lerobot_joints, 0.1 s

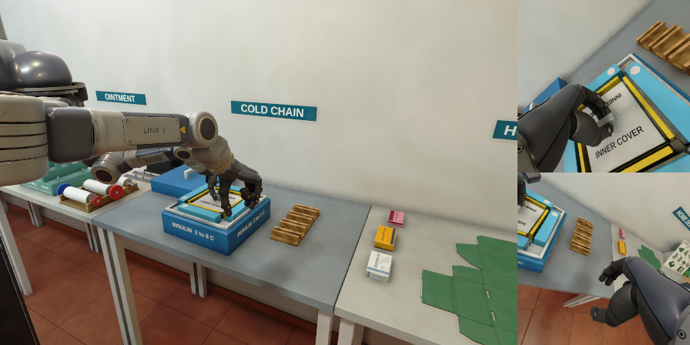R joints 105 96 -98 119 80 -44 19, 383 -390 252, 0 0 -100, 100 1 0, 47, tips 15 16 124, 23 78 125, 7 78 125, -10 40 66, -21 39 59. L joints -21 40 -33 70 -11 -88 66, 533 -72 120, -1 -4 -100, -96 -26 2, 13, tips 15 -34 124, 23 -62 125, 6 -61 125, -10 -43 56, -22 -42 51. Torso joints 707. Base. Camera -9 -896 589, 62 69 -36, 74 -67 0
{"right_j1.pos": 104.5, "right_j2.pos": 96.5, "right_j3.pos": -98.1, "right_j4.pos": 118.9, "right_j5.pos": 80.3, "right_j6.pos": -44.1, "right_j7.pos": 18.9, "right_grip.pos": 49, "right_thumb_x.pos": 14.7, "right_thumb_y.pos": 16.1, "right_thumb_z.pos": 124.4, "right_index_x.pos": 23.5, "right_index_y.pos": 78.2, "right_index_z.pos": 125.4, "right_middle_x.pos": 6.7, "right_middle_y.pos": 78.3, "right_middle_z.pos": 125.3, "right_ring_x.pos": -9.7, "right_ring_y.pos": 39.7, "right_ring_z.pos": 65.5, "right_little_x.pos": -21.4, "right_little_y.pos": 38.8, "right_little_z.pos": 59.5, "left_j1.pos": -21.2, "left_j2.pos": 40.3, "left_j3.pos": -33.0, "left_j4.pos": 69.7, "left_j5.pos": -11.1, "left_j6.pos": -87.8, "left_j7.pos": 65.5, "left_grip.pos": 13, "left_thumb_x.pos": 15.3, "left_thumb_y.pos": -33.9, "left_thumb_z.pos": 124.1, "left_index_x.pos": 23.4, "left_index_y.pos": -62.0, "left_index_z.pos": 125.1, "left_middle_x.pos": 6.0, "left_middle_y.pos": -61.1, "left_middle_z.pos": 125.0, "left_ring_x.pos": -10.2, "left_ring_y.pos": -42.8, "left_ring_z.pos": 55.9, "left_little_x.pos": -22.0, "left_little_y.pos": -42.0, "left_little_z.pos": 50.6, "t1.pos": 707.1, "forward.pos": 0.0, "left.pos": 0.0, "turn_left.pos": 0.0}

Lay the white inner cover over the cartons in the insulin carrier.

{"right_j1.pos": 104.5, "right_j2.pos": 96.5, "right_j3.pos": -98.1, "right_j4.pos": 118.9, "right_j5.pos": 80.3, "right_j6.pos": -44.1, "right_j7.pos": 18.9, "right_grip.pos": 49, "right_thumb_x.pos": 14.8, "right_thumb_y.pos": 15.8, "right_thumb_z.pos": 124.4, "right_index_x.pos": 23.5, "right_index_y.pos": 78.4, "right_index_z.pos": 125.5, "right_middle_x.pos": 6.6, "right_middle_y.pos": 78.4, "right_middle_z.pos": 125.3, "right_ring_x.pos": -9.8, "right_ring_y.pos": 39.6, "right_ring_z.pos": 65.5, "right_little_x.pos": -21.2, "right_little_y.pos": 38.8, "right_little_z.pos": 59.5, "left_j1.pos": -20.5, "left_j2.pos": 40.7, "left_j3.pos": -32.7, "left_j4.pos": 71.5, "left_j5.pos": -10.6, "left_j6.pos": -89.1, "left_j7.pos": 63.6, "left_grip.pos": 18, "left_thumb_x.pos": 15.2, "left_thumb_y.pos": -32.2, "left_thumb_z.pos": 124.0, "left_index_x.pos": 23.5, "left_index_y.pos": -63.6, "left_index_z.pos": 125.1, "left_middle_x.pos": 6.0, "left_middle_y.pos": -64.0, "left_middle_z.pos": 125.0, "left_ring_x.pos": -10.7, "left_ring_y.pos": -42.3, "left_ring_z.pos": 56.5, "left_little_x.pos": -21.3, "left_little_y.pos": -41.2, "left_little_z.pos": 51.2, "t1.pos": 707.1, "forward.pos": 0.1, "left.pos": 0.0, "turn_left.pos": 0.0}
